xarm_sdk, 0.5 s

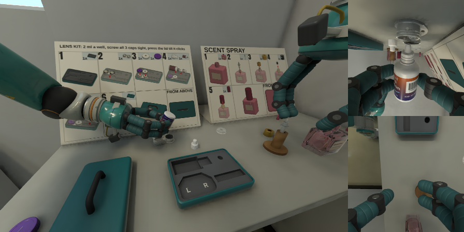R 313 -289 131, -1 0 -100, 100 6 -1, 32, tips 0 -25 145, 12 24 147, -12 24 147. L 464 -63 66, -13 -95 -27, 99 -14 0, 26, tips 0 22 145, 12 -21 146, -12 -21 147. Base. Head -14 26. Camera 194 -23 216, 87 -22 -44, -25 -97 0
right.set_servo_cartesian([313.2, -288.5, 130.6, -179.7, -0.1, 93.2])
right.set_gripper_position(216)
right.move_thumb(0.0, -25.1, 145.5)
right.move_index(11.5, 24.0, 146.7)
right.move_middle(-11.5, 24.0, 146.7)
left.set_servo_cartesian([464.0, -62.5, 65.9, -179.9, 74.1, 82.1])
left.set_gripper_position(174)
left.move_thumb(0.0, 21.8, 145.0)
left.move_index(11.5, -21.0, 146.1)
left.move_middle(-11.5, -21.2, 146.6)
base.move(0.0, 0.0, 0.0)
head.move(-14.2, 25.8)

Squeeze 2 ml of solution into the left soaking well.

right.set_gripper_position(217)
right.move_thumb(0.0, -25.9, 145.5)
right.move_index(11.5, 24.1, 146.7)
right.move_middle(-11.5, 23.7, 146.5)
left.set_servo_cartesian([464.0, -62.5, 66.0, -180.0, 74.1, 82.1])
left.set_gripper_position(75)
left.move_thumb(0.0, 9.4, 140.5)
left.move_index(11.5, -12.0, 144.1)
left.move_middle(-11.5, -12.0, 144.2)
head.move(-14.3, 25.7)
